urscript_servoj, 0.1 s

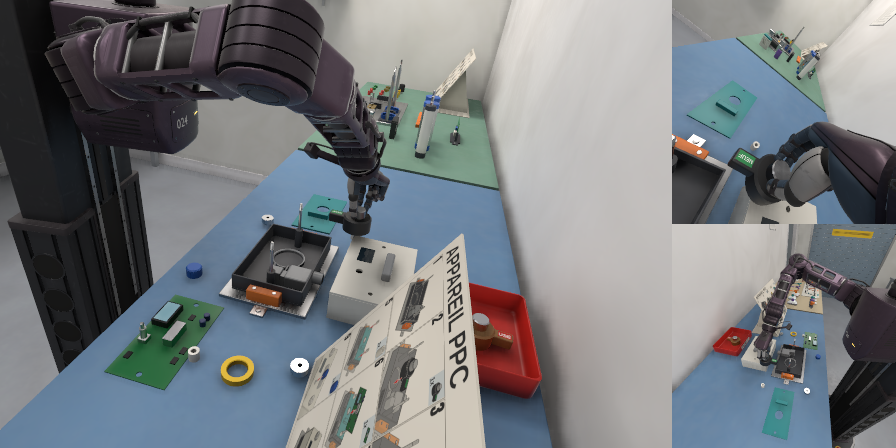R joints 110 31 -130 113 84 -21 17, 452 -6 978, 0 0 -100, 39 92 0, 20, tips 13 22 104, 20 55 105, 4 55 105, -9 35 47, -18 35 43. Torso joints 707. Base. Camera 423 -721 1358, -1 86 -50, 99 8 11
servoj([1.9239, 0.5449, -2.2671, 1.9700, 1.4705, -0.3611, 0.2901])
rq_move(192)
set_thumb([0.013, 0.022, 0.104])
set_index([0.020, 0.055, 0.105])
set_middle([0.004, 0.055, 0.105])
set_ring([-0.009, 0.035, 0.047])
set_little([-0.018, 0.035, 0.043])
set_torso([0.707])
set_base([0.000, 0.000, 0.0000])

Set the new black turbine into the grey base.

servoj([1.8057, 0.6492, -2.1014, 1.9249, 1.8766, -0.5236, -0.3954])
rq_move(239)
set_thumb([0.016, 0.050, 0.093])
set_index([0.018, 0.041, 0.100])
set_middle([0.004, 0.041, 0.099])
set_ring([-0.009, 0.034, 0.048])
set_little([-0.018, 0.035, 0.042])
set_base([0.000, 0.000, -0.0001])
